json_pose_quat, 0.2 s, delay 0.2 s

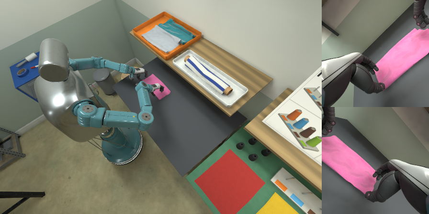R 535 -134 64, 5 0 -100, 100 -1 5, 49, tips 15 15 124, 21 79 125, 4 79 125. L 534 80 65, 6 0 -100, -100 0 -6, 40, tips 15 -19 124, 22 -74 126, 4 -74 125. Base. Camera 230 -808 1073, 21 47 -86, 79 -60 -13
{"right": {"position": [0.535, -0.134, 0.064], "rotation": [0.019, 0.711, 0.703, 0.019], "gripper": 0.049, "thumb": [0.015, 0.015, 0.124], "index": [0.021, 0.079, 0.125], "middle": [0.004, 0.079, 0.125]}, "left": {"position": [0.534, 0.080, 0.065], "rotation": [0.018, -0.706, 0.708, -0.021], "gripper": 0.040, "thumb": [0.015, -0.019, 0.124], "index": [0.022, -0.074, 0.126], "middle": [0.004, -0.074, 0.125]}, "base": [0.000, 0.000, 0.000]}

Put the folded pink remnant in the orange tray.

{"right": {"position": [0.534, -0.134, 0.037], "rotation": [0.014, 0.711, 0.703, 0.009], "gripper": 0.052, "thumb": [0.015, 0.013, 0.124], "middle": [0.004, 0.080, 0.125]}, "left": {"position": [0.529, 0.081, 0.037], "rotation": [0.012, -0.702, 0.712, -0.011], "index": [0.021, -0.074, 0.125]}}
